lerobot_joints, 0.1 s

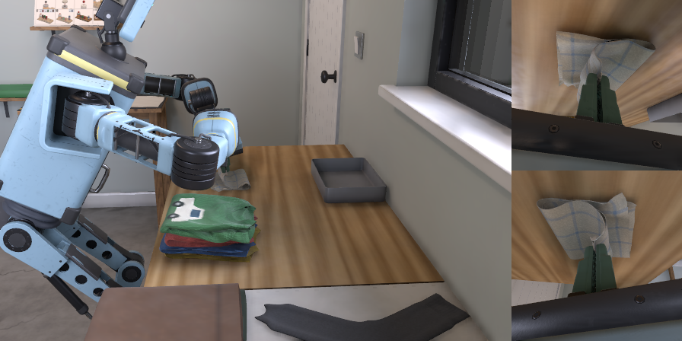R joints 107 46 -84 126 -102 61 -18, 429 -66 67, 13 51 -85, -98 -8 -20, 2. L joints 103 36 -82 127 -115 68 3, 425 19 63, 21 -47 -85, 98 9 19, 3. Torso joints 362. Base. Camera 268 -1474 602, 17 92 -36, 98 -18 0
{"right_j1.pos": 106.5, "right_j2.pos": 45.8, "right_j3.pos": -84.0, "right_j4.pos": 126.3, "right_j5.pos": -102.3, "right_j6.pos": 60.6, "right_j7.pos": -17.7, "right_grip.pos": 2, "left_j1.pos": 103.2, "left_j2.pos": 36.0, "left_j3.pos": -82.0, "left_j4.pos": 126.8, "left_j5.pos": -115.3, "left_j6.pos": 67.7, "left_j7.pos": 3.4, "left_grip.pos": 2, "t1.pos": 362.3, "forward.pos": 0.0, "left.pos": 0.0, "turn_left.pos": 0.0}

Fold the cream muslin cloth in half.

{"right_j1.pos": 105.2, "right_j2.pos": 46.3, "right_j3.pos": -84.7, "right_j4.pos": 127.5, "right_j5.pos": -104.2, "right_j6.pos": 59.9, "right_j7.pos": -17.3, "right_grip.pos": 0, "left_j1.pos": 102.1, "left_j2.pos": 35.8, "left_j3.pos": -82.9, "left_j4.pos": 128.2, "left_j5.pos": -117.9, "left_j6.pos": 68.1, "left_j7.pos": 4.8, "left_grip.pos": 5, "t1.pos": 362.3, "forward.pos": 0.0, "left.pos": 0.1, "turn_left.pos": 0.0}
